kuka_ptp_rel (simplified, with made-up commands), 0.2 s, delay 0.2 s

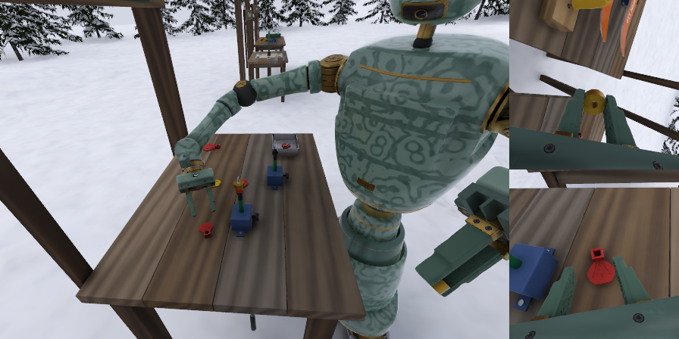R joints 85 45 -105 61 -41 59 -109, 610 -239 58, 21 77 -61, 96 -27 -1, 48. L joints 139 72 -122 130 84 -61 147, 516 270 295, 73 -21 -66, 56 -37 74, 25. Torso joints 307. Base. Camera 756 275 546, -46 -69 -56, -82 58 -4

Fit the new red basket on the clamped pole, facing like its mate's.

R: PTP_REL {A1 -0.03, A2 -0.02, A3 0.01, A4 -0.06, A5 0.01, A6 0.03, A7 -0.05}
L: GRIP(0.0)
